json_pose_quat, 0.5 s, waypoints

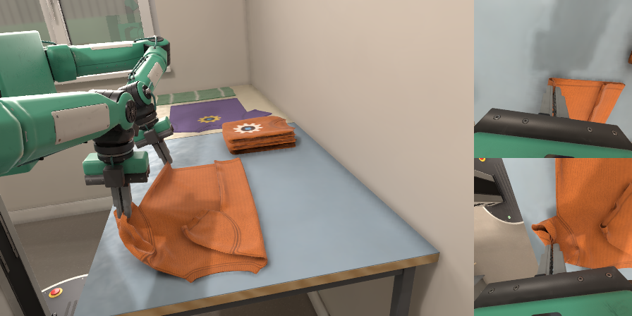R 335 -284 84, -10 2 -100, 99 -10 -10, 3. L 424 47 43, 27 -1 -96, 96 -10 27, 3. Base. Camera 461 -898 428, 17 90 -40, 97 -22 -9
{"right": {"position": [0.335, -0.284, 0.084], "rotation": [0.039, -0.740, -0.671, 0.029], "gripper": 0.003}, "left": {"position": [0.424, 0.047, 0.043], "rotation": [0.097, 0.735, 0.664, 0.097], "gripper": 0.003}, "base": [0.000, 0.000, 0.000]}

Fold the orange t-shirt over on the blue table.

{"right": {"position": [0.340, -0.288, 0.106], "rotation": [0.052, -0.739, -0.670, 0.042], "gripper": 0.000}, "left": {"position": [0.430, 0.046, 0.049], "rotation": [0.078, 0.734, 0.671, 0.073], "gripper": 0.000}}
